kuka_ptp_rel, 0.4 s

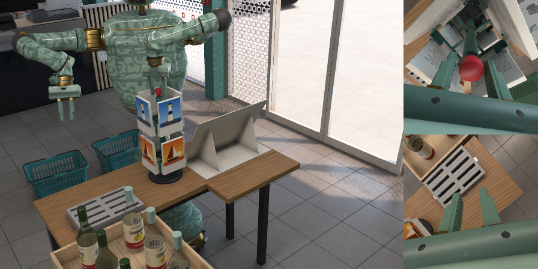R joints 111 62 -111 111 -129 76 33, 520 -314 1145, 48 -1 -88, 0 -100 1, 26. L joints 117 19 -106 108 -99 91 -143, 382 39 1166, 1 0 -100, 35 94 1, 42. Torso joints 441. Base. Camera 1973 29 1772, -88 10 -46, 13 99 -3

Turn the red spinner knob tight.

L: PTP_REL {A1 -1.56, A2 -0.22, A3 1.64, A4 -0.91, A5 -1.57, A6 3.08, A7 47.71}
